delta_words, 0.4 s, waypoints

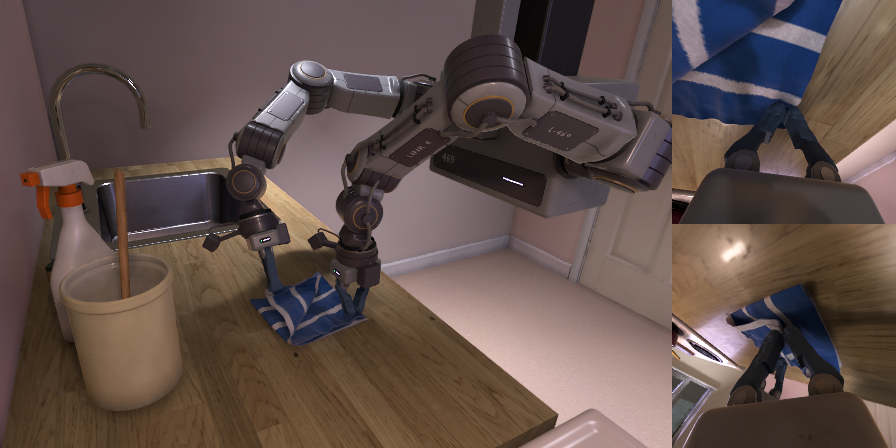R -93 396 653, 29 88 -37, -27 45 85, 1. L 44 424 633, 0 100 0, 82 0 57, 0. Base. Camera 440, 1 39 92, 100 -3 0

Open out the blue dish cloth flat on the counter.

R right 0 tipaway 0 close 1 L up 10 tipaway 0 B500500500
